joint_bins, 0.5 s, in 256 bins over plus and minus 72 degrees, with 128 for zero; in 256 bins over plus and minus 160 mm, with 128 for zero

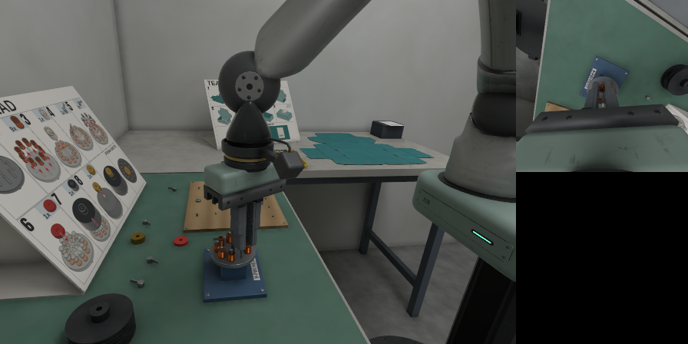R joints -30 39 -24 103 23 42 52, 547 108 886, 0 0 -100, 85 52 0, 11. Torso joints 529. Base. Camera 588 476 1133, -14 -93 -35, -99 14 4

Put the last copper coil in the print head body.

128 129 128 128 128 127 128 19 128 128 128 128
